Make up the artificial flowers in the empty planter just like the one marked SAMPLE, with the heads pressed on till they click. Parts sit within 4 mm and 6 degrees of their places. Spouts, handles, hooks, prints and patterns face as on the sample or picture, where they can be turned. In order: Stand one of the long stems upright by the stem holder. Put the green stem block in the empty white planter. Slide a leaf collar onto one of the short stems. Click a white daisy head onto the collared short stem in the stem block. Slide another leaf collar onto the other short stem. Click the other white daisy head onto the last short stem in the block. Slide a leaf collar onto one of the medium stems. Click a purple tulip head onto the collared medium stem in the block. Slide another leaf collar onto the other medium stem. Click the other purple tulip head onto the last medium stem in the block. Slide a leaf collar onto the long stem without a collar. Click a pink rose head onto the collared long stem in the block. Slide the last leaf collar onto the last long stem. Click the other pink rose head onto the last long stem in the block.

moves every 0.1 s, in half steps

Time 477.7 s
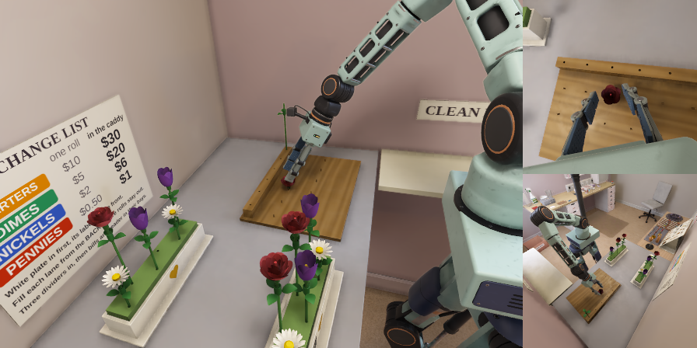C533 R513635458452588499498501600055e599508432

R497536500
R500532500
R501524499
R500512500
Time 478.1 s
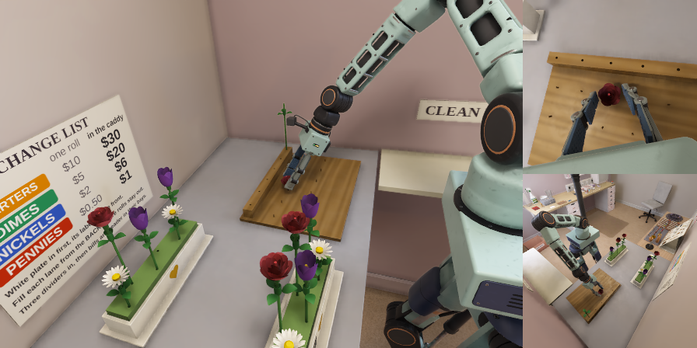C533 R513641458452588499498501600055e598513435

hold
R500500500
R501500499500500500468
hold
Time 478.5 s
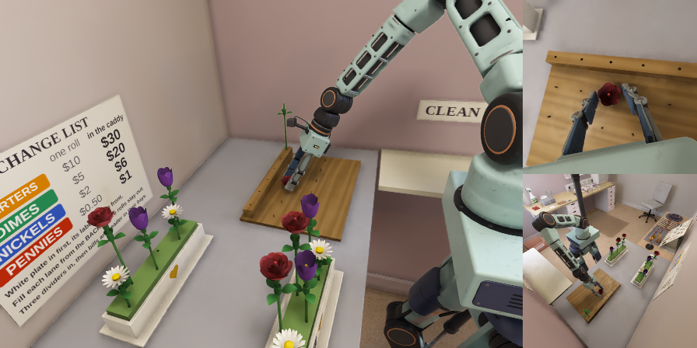C533 R513642458452588499498501600055e597513435

hold
hold
hold
hold
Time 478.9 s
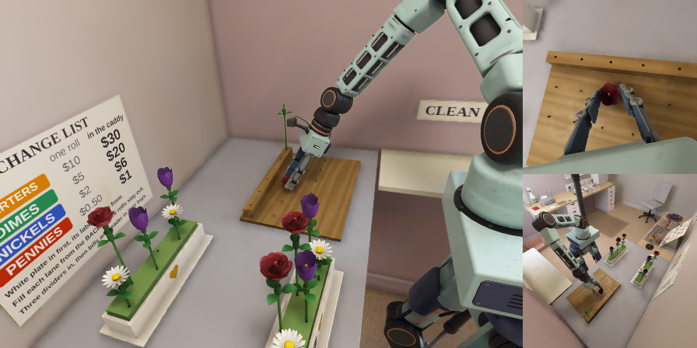C533 R513642458452588499498501600043e598513435

hold
hold
hold
hold
hold
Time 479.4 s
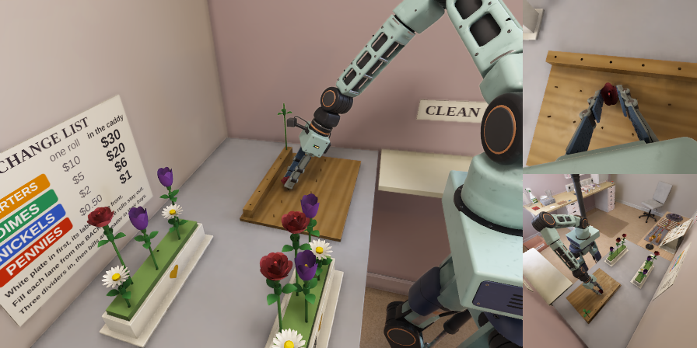C533 R513642458452588499498501600032e598513435

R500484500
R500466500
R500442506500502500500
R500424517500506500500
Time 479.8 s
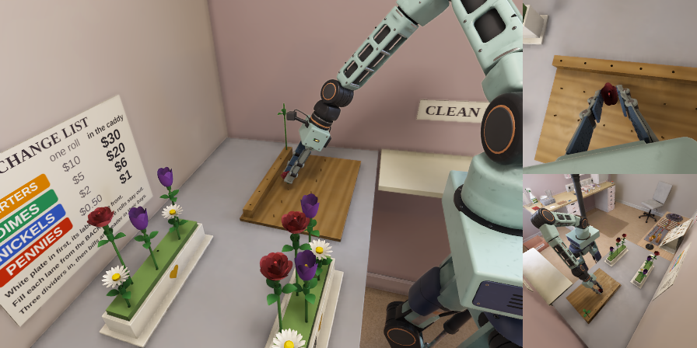C533 R513635458452587499499500600032e599508432

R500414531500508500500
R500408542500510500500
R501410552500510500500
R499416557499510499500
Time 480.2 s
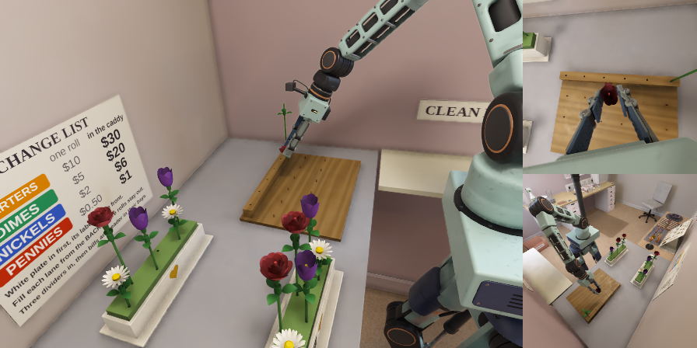C533 R513615467452588503506500600032e601498424

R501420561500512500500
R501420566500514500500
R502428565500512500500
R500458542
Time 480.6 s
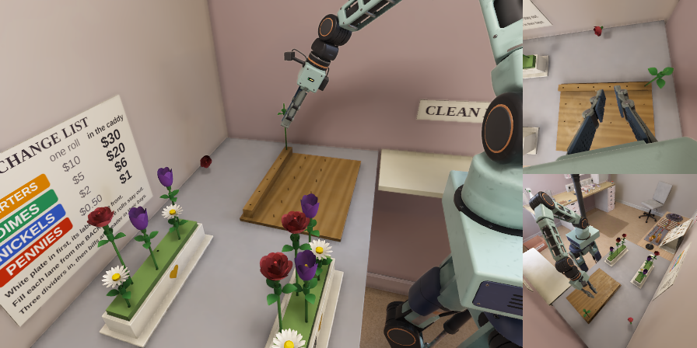C533 R514599480453588507515500599023e600495421

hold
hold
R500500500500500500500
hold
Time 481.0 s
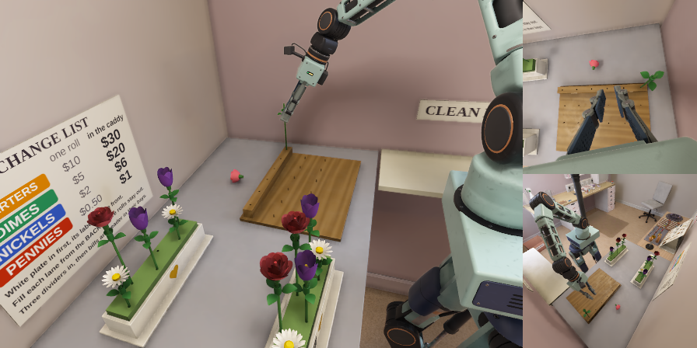C533 R514597482453588507516501599023e600495421

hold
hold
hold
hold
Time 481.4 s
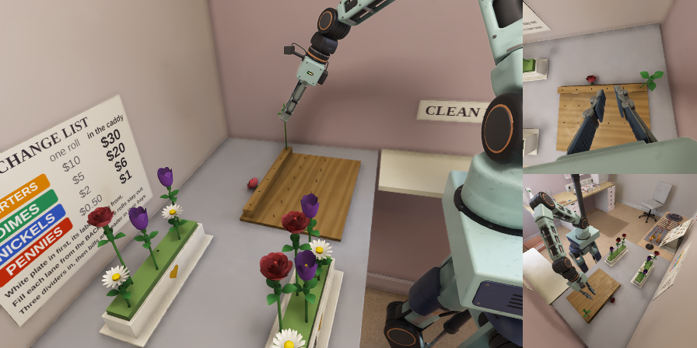C533 R514597483453588507516501599023e600495421

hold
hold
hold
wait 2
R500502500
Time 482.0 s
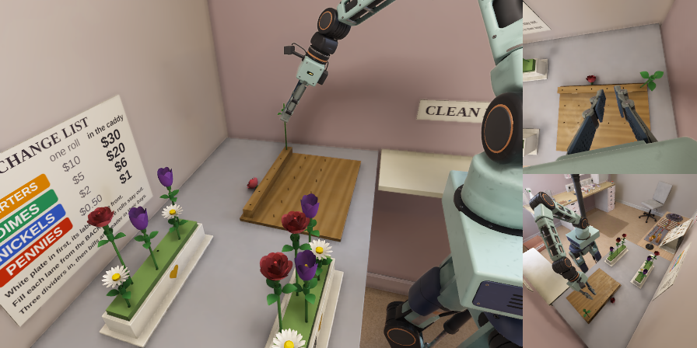C533 R514597483453588507516501599023e600495421

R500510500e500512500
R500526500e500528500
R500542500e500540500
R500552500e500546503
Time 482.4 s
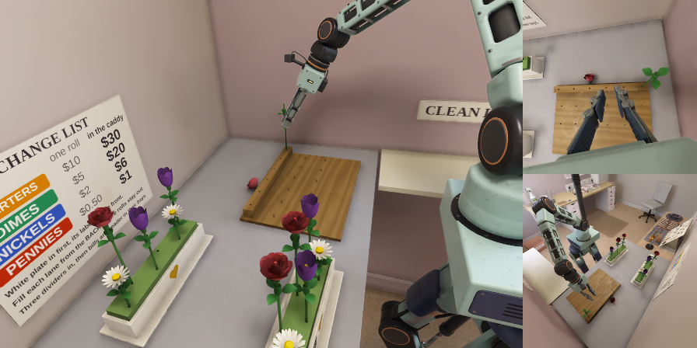C533 R514604482453588507516501599023e600500421

R500552500e500546503
R500546500e499542501
R500540500e500540500
R500536500e501538499
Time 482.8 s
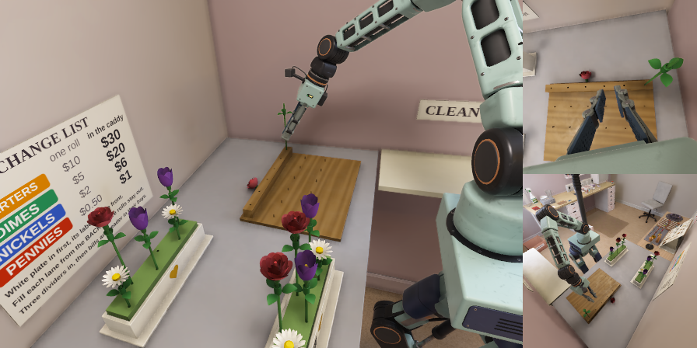C533 R514614482453588507516501599023e600510422

R500536500e501538499
R500532500e500536497
R500518500e500526494
hold
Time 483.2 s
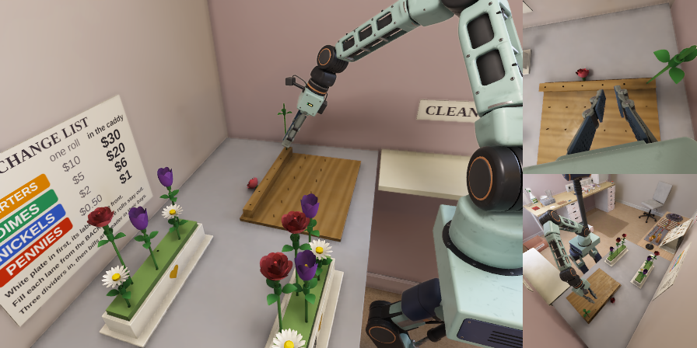C533 R514619482453588507516501599023e600517421

hold
hold
hold
R499500499
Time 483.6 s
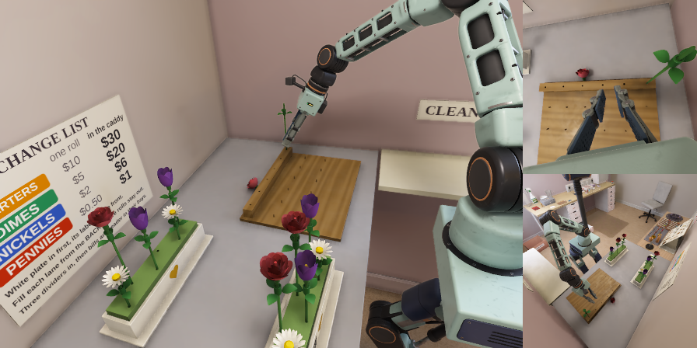C533 R514619482453588507516501599023e600517421

R490492496499502496500
R480484489496504490535
R462486478492506483500
R448494470490510476500
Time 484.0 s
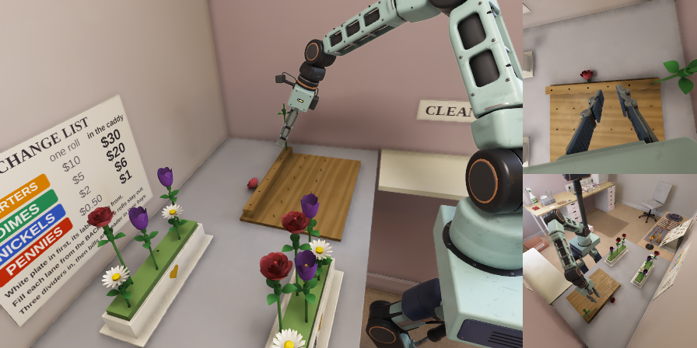C533 R508617479462592504519504598037e593516419

R441506468490512473500
R442512467490512470500
R447518471489514469500
R447522471492514469500
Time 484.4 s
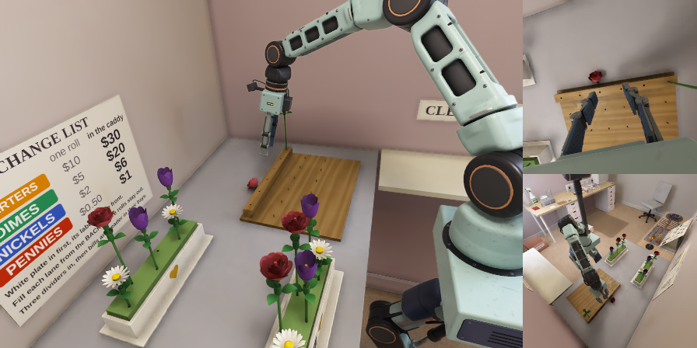C533 R496619473483599499530506595058e572520419

R451528473492514469500
R451532473492514469500
R454538476493512470500
R458544477496512473500
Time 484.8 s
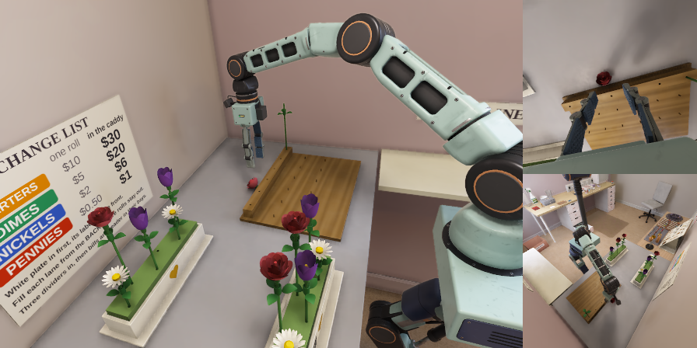C533 R485627468506600493540504591058e551535419

R469546483497510477500
R477544488497508483500
R490536496497504489500
R496524499500502494500
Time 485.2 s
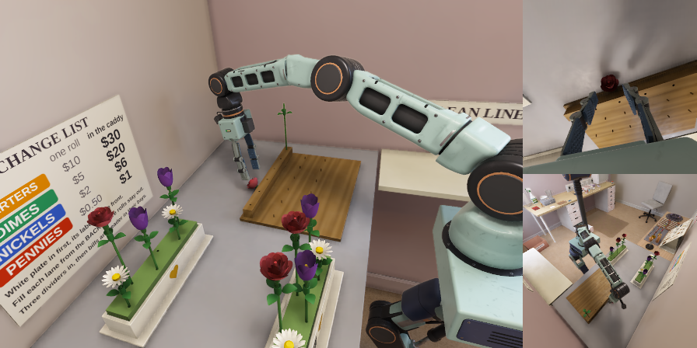C533 R481635466517598490545501589058e538553418

R500512500
hold
hold
R499500501
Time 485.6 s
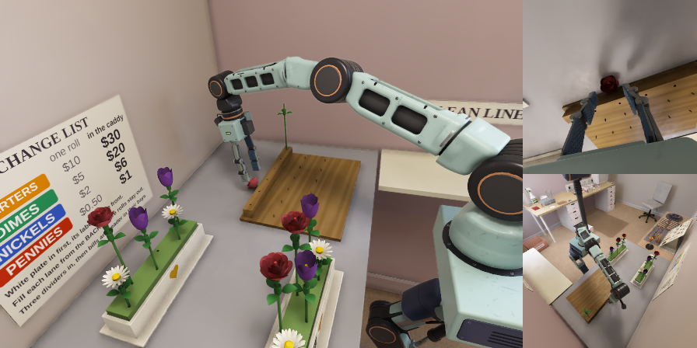C533 R481636465518598491546500589058e537554418

hold
hold
hold
R499514501500498500500
R499528504500496500500
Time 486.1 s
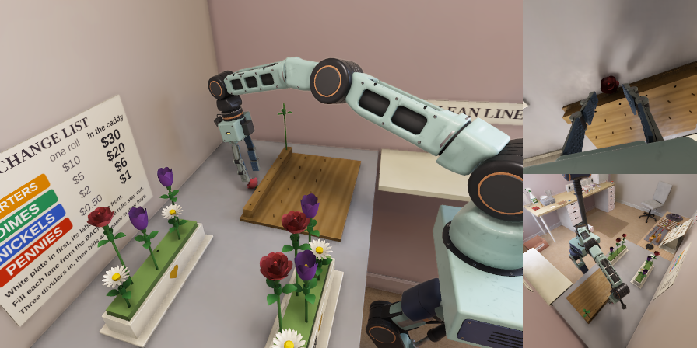C533 R481637466517598491545500589058e537555418

R499538504
R499538501
R500532500
R500524500
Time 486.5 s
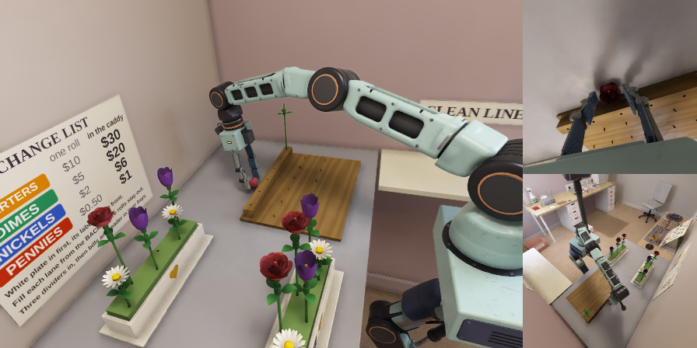C533 R481645466518598491544500590058e536559419

R500514500
hold
hold
R500498500500500500481
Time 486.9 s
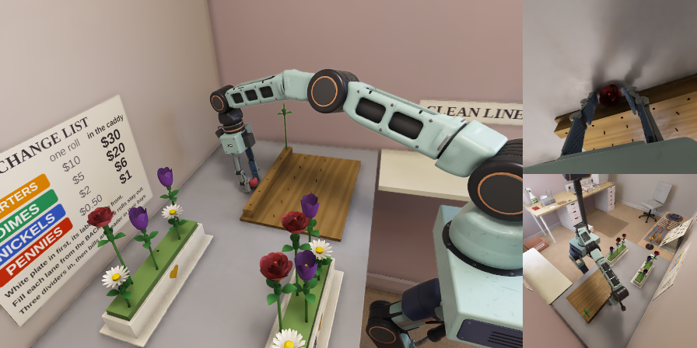C533 R481647466518598491544500590058e536560419

hold
hold
hold
hold
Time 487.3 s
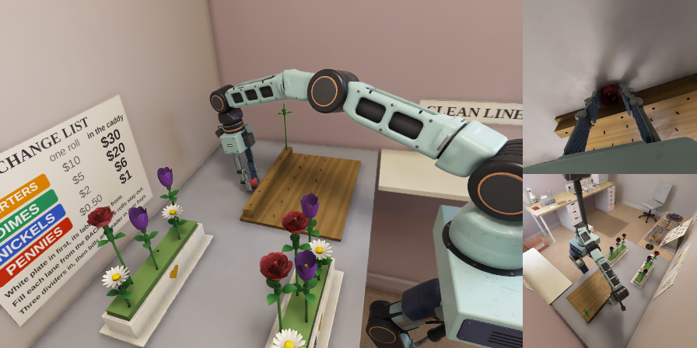C533 R481647466518598491544500590043e536560419

R500500500500500500494
hold
hold
hold
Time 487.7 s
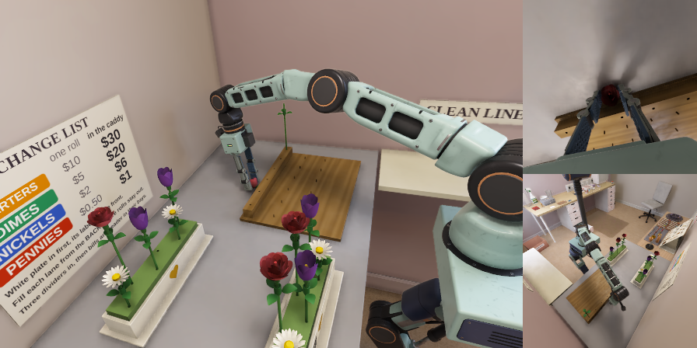C533 R481647466518598491544500590038e536560419

hold
R500484500
R501462501500500503500
R507436507501498510500
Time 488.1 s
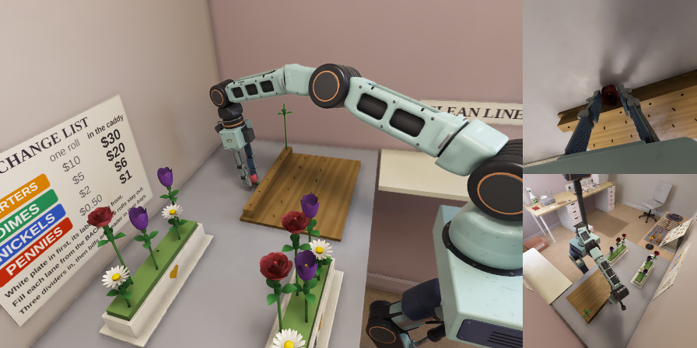C533 R481641466516598492544501590037e537557419

R514418514504496518500
R522404526505494526500
R528404534508494528500e588398506
R532406541508494531500
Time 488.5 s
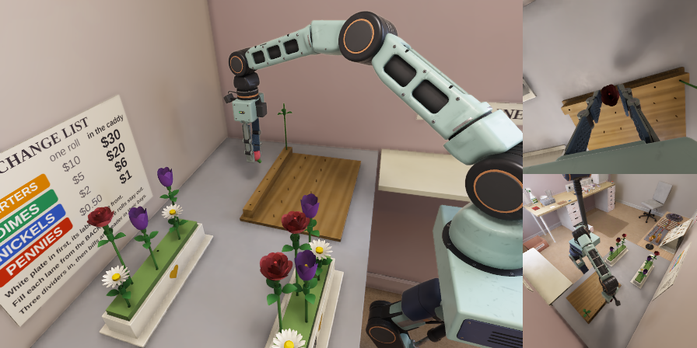C533 R486621472497600498539503592037e552535419

R536408546508494534500
R541414550510492535500
R541420550511492534500
R541426550511494534500
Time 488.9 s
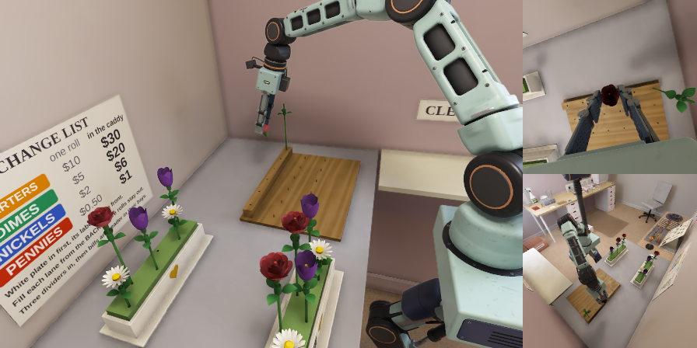C533 R495603483471596505533505594037e573519418

R542428554511494534500
R548428560511494534500
R550430566512494533500
R550438568514494531500
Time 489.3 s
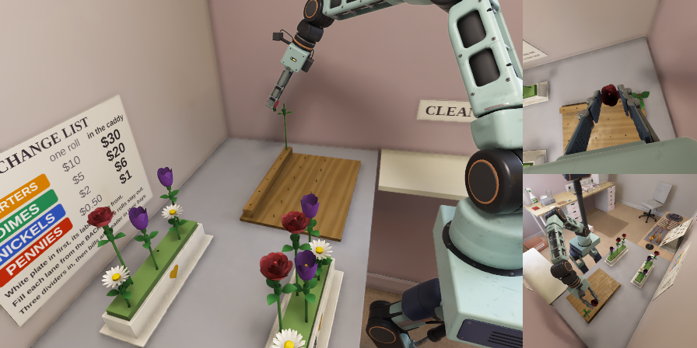C533 R505587496448585512528503596037e591514417

R549448570512494530500
R543476561508496523500
R532500550505498517500
R515518527
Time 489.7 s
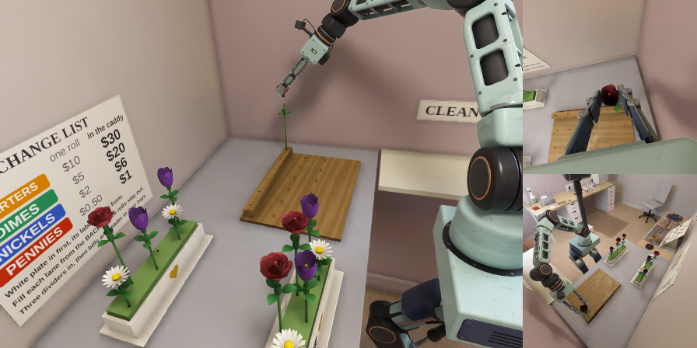C533 R514583508436575516525501597038e603518421

R506522509501500504500
R499516499501500501500
hold
hold
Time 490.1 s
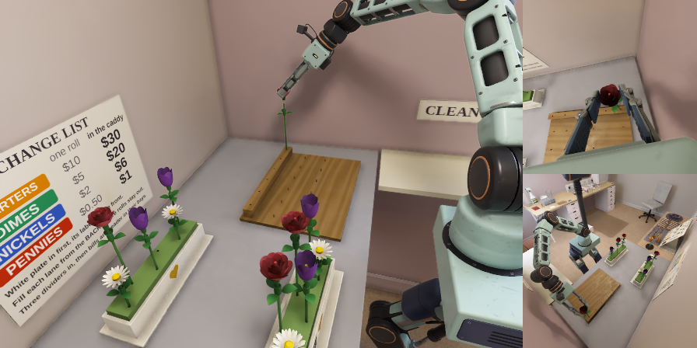C533 R514586508435574516525501597043e604519423

hold
hold
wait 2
R500502500
R500506500
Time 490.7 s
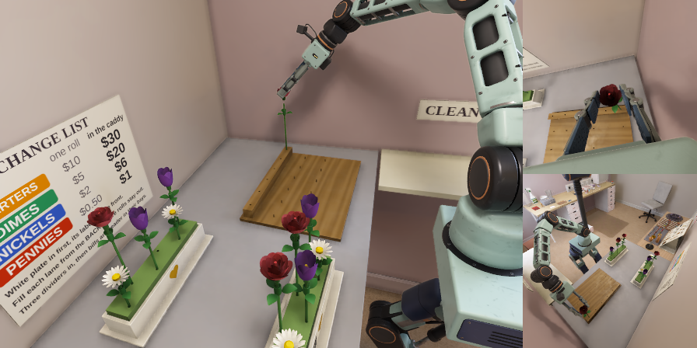C533 R514586508435574516525501597045e604519423

R499508499
R499506499
R499506499
R500506500
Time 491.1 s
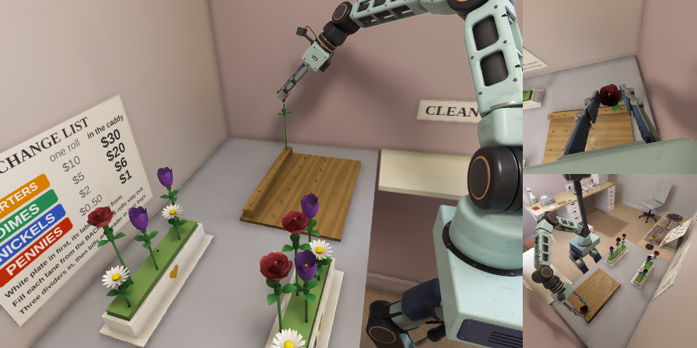C533 R514587507435574516525501597045e604519423

R500508500e507506504
R500508500
R501510501
R500510500
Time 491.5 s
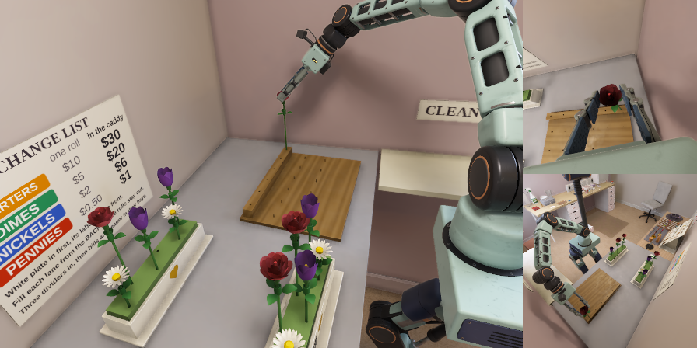C533 R514589508435574516525501597045e606521424

R501510501
R503510503
R501510504
R501512504
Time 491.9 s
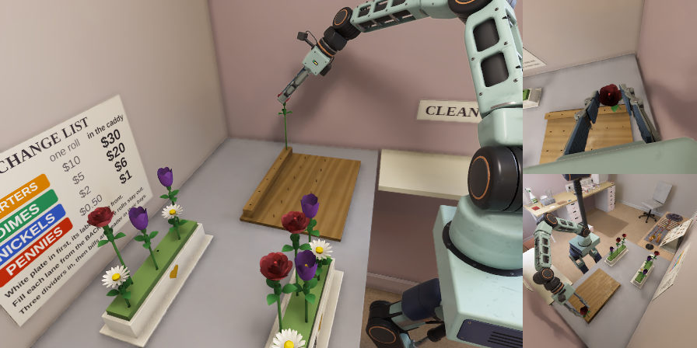C533 R514591508435574516525501597045e606521424

R501514504
R501514504
R501514504
R501518504
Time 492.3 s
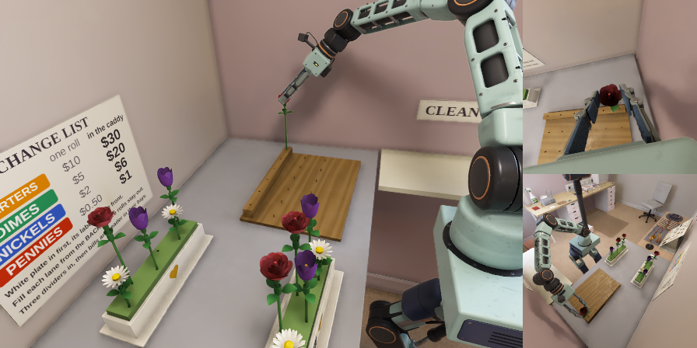C533 R515592509434574516525501597045e606522425

R501520504
hold
hold
hold
R500494500499500499500
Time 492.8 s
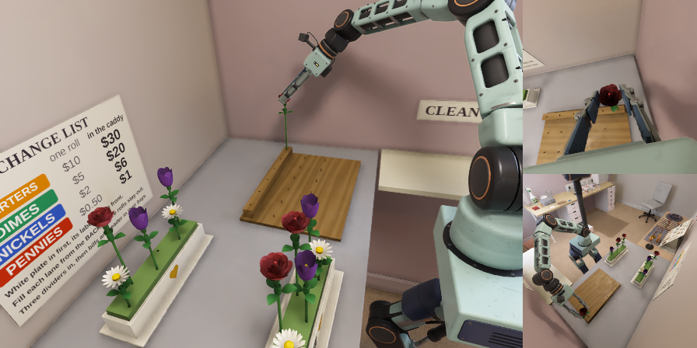C533 R515592509434573517525500597045e606523425

R500466500500500500500
R497438500
R497426491
R490424467
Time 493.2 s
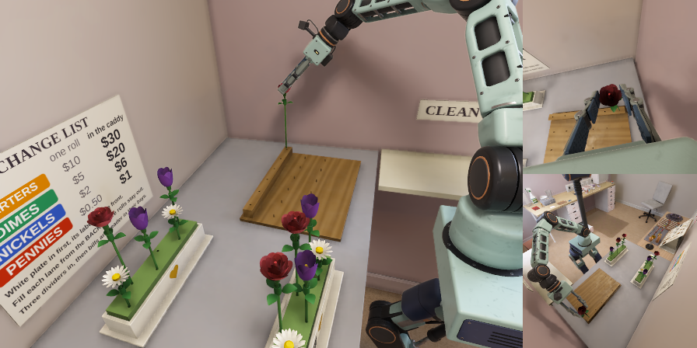C533 R515581509434573517525500597045e605519422

R485420442
R480422422
R475432415
R471440413
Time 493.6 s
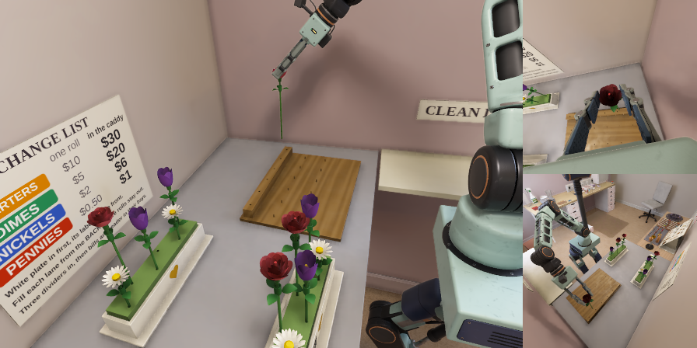C533 R510565494434573518526500597045e605507408

R467444409
R464448406
R460452405
R457454405
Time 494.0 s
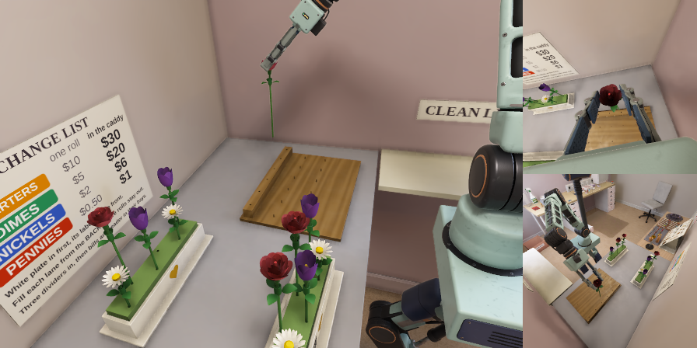C533 R502553474434573517526500597045e601497392

R454458408e484474432
R453460409e484478435
R451464408499500501500e479482433
R449466405
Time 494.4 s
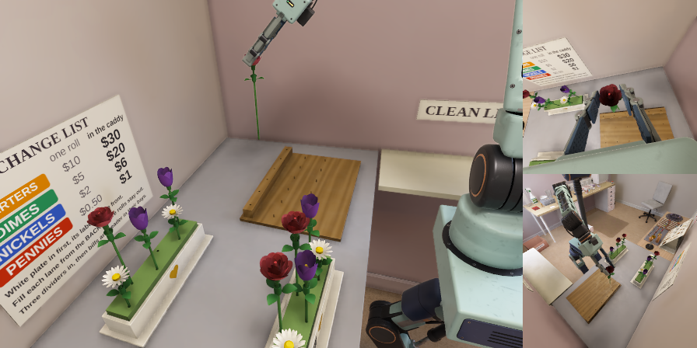C533 R492545454434573517526500597045e597492377

R444468406
R441472409
R440476410
R440480410
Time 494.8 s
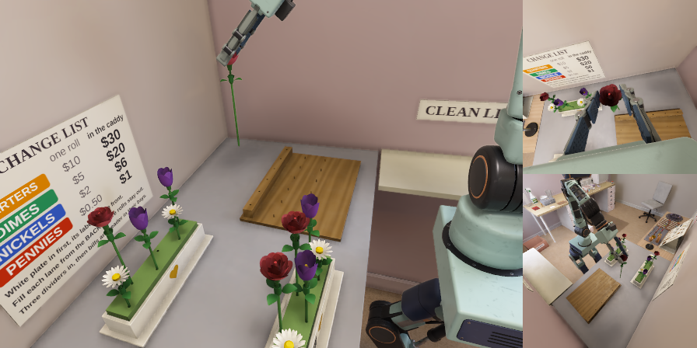C533 R479539434434573518526500597045e592490365

R436482409
R433488412
R431492416
R429498416499500501500
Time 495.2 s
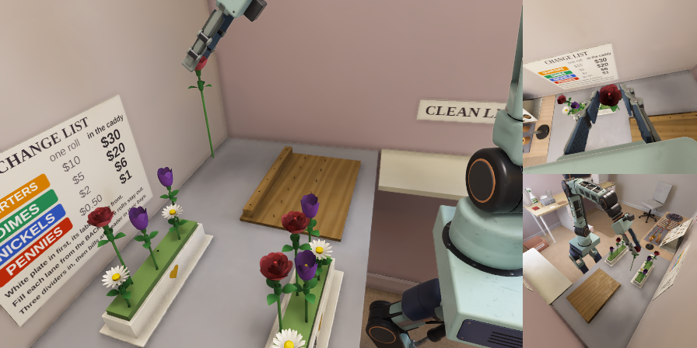C533 R464536415434573518526500597045e590490366

R427506417
R424516420
R423524424
R423538427
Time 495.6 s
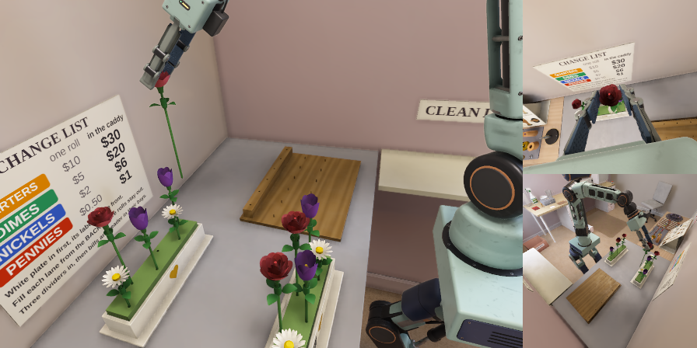C533 R448539398434573517526500597045e581493375

R427552431
R435568443
R445580453499500501500e443522514
R459592467e452520511
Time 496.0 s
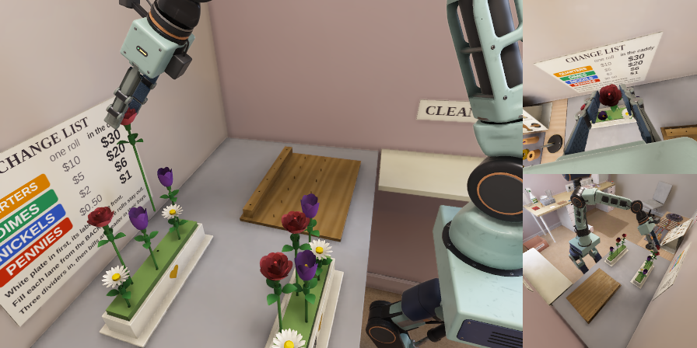C533 R434553386434573517526501597045e567498379

R473598479500502500500e463516505
R487586490
R497570497500500500500
R501550501
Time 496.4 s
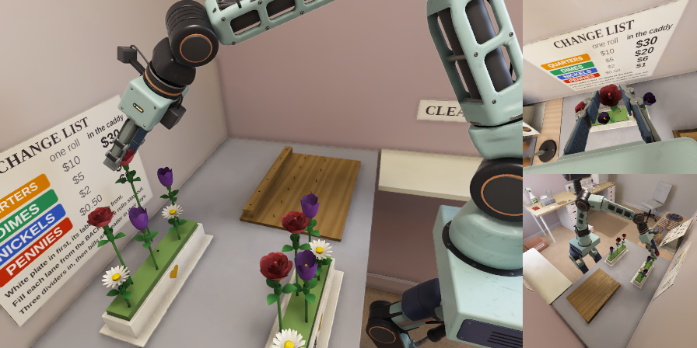C533 R429571383434573518527501596045e561501379

R501532501
hold
R501504501
hold
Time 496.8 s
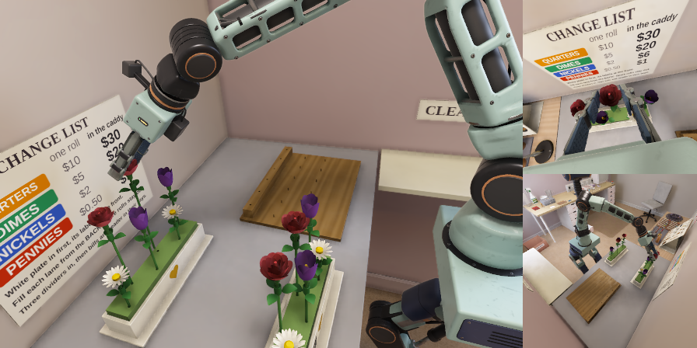C533 R430575383434573518527501596045e560501380

hold
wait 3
R499502499501500499500
R496504499501500496500
R493506499500500494500
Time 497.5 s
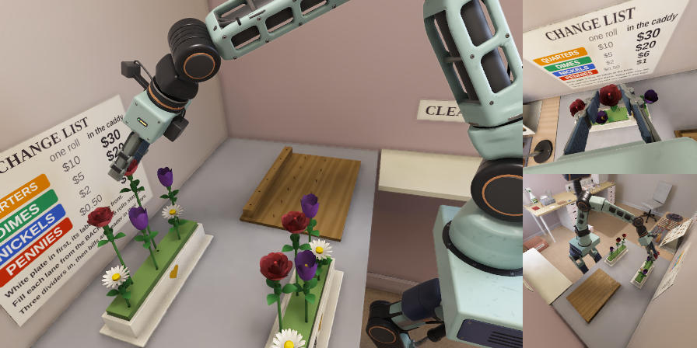C533 R429576383435574518527500596045e559502380

R494508500500500494500
R496508499
R499508499
R500510500
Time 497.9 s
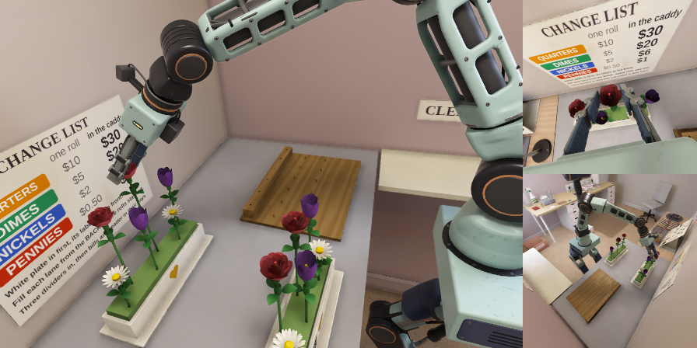C533 R428577383437576518527499596045e557503380

R501510501
R501510501
R501510501
R500510500
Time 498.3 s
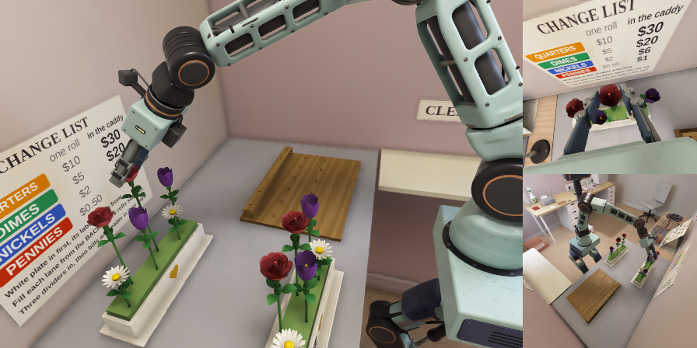C533 R429580383437576518527499596045e557503380

R503510500
R503510500
R503510503
R503510503
